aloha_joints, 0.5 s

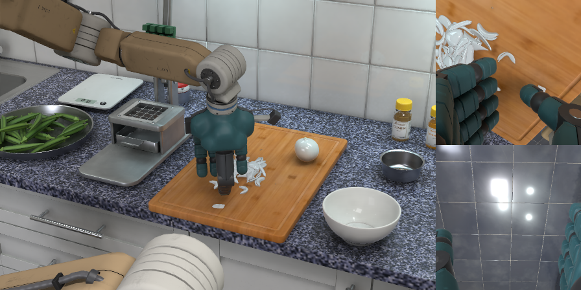R joints 55 15 59 17 -113 -81, 662 -241 1108, 0 0 -100, 0 100 0, 156, tips 0 -96 181, 43 93 184, 14 93 184, -14 93 184, -43 93 184. L joints -6 57 103 -134 98 -52, 331 569 978, -9 20 -98, 49 -85 -22, 31, tips 0 30 181, 43 -26 183, 14 -26 183, -14 -26 183, -43 -26 183. Torso joints 699. Camera 881 -605 1719, -38 80 -46, 91 42 -2
[-0.100, 0.995, 1.799, -2.342, 1.717, -0.906, 0.20, 0.000, 0.030, 0.181, 0.043, -0.026, 0.183, 0.014, -0.026, 0.183, -0.014, -0.026, 0.183, -0.043, -0.026, 0.183, 0.959, 0.267, 1.036, 0.304, -1.966, -1.422, 1.00, 0.000, -0.096, 0.181, 0.043, 0.093, 0.184, 0.014, 0.093, 0.184, -0.014, 0.093, 0.184, -0.043, 0.093, 0.184, 0.699]

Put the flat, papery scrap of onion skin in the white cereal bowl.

[-0.095, 1.044, 1.805, -2.217, 1.701, -0.516, 0.16, 0.000, 0.026, 0.180, 0.043, -0.024, 0.183, 0.014, -0.024, 0.183, -0.014, -0.024, 0.183, -0.043, -0.024, 0.183, 0.959, 0.267, 1.036, 0.304, -1.966, -1.422, 1.00, 0.000, -0.096, 0.181, 0.043, 0.093, 0.184, 0.014, 0.093, 0.184, -0.014, 0.093, 0.184, -0.043, 0.093, 0.184, 0.699]
